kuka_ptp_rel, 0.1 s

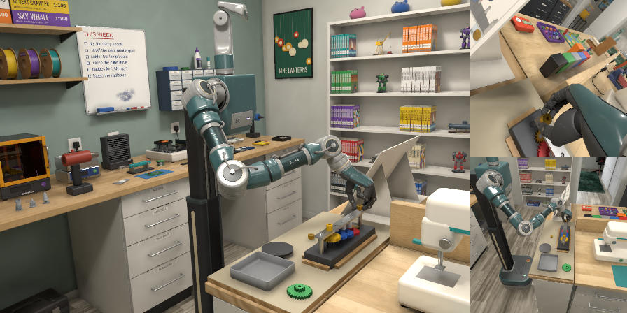R joints 40 21 -51 98 27 -74 28, 563 18 115, -1 -1 -100, 91 41 -1, 12, tips 16 32 124, 24 59 125, 6 60 125, -10 41 59, -21 40 53. Torso joints 839. Base. Camera 990 -1192 550, -59 78 -20, 80 60 -5

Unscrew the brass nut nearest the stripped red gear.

PTP_REL {A1 2.07, A2 0.98, A3 -0.82, A4 -3.03, A5 10.00, A6 2.42, A7 -13.33}
GRIP(0.0)
SET_little({little_x -0.4, little_y 1.0, little_z -1.1})
